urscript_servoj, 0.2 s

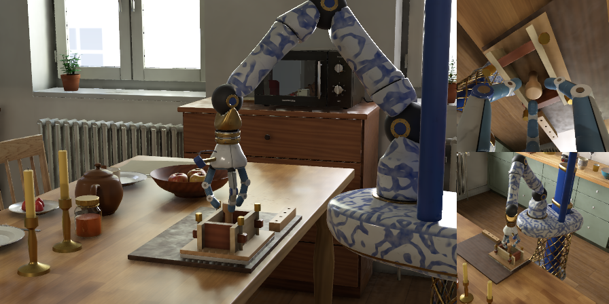R joints -3 33 39 112 -29 45 99, 410 237 129, 0 -1 -100, 76 -65 0, 44, tips 0 -30 146, 26 15 146, -26 15 146. Torso joints 518. Base. Camera -652 1617 586, 60 -78 -19, -79 -61 -1
servoj([-0.0503, 0.5685, 0.6832, 1.9627, -0.5058, 0.7910, 1.7310])
rq_move(176)
set_thumb([0.000, -0.030, 0.146])
set_index([0.026, 0.015, 0.146])
set_middle([-0.026, 0.015, 0.146])
set_torso([0.518])
set_base([0.000, 0.000, 0.0000])

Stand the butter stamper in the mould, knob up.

servoj([0.0170, 0.4385, 0.7392, 2.0197, -0.4332, 0.7805, 1.6847])
rq_move(175)
set_index([0.026, 0.016, 0.146])
